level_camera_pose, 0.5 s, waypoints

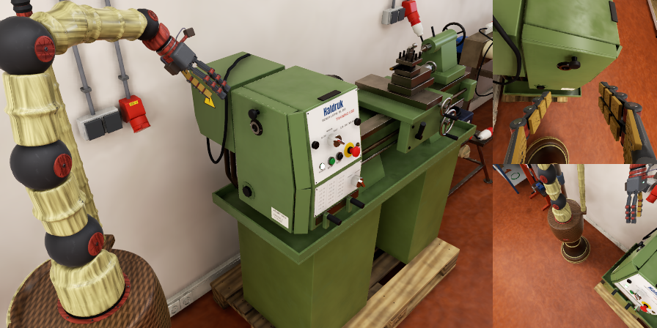R -125 528 1208, 61 79 13, 62 -36 -70, 80. Camera 1982, -3 55 84, 100 5 0
R469632552561579513562464430080

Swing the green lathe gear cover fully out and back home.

done
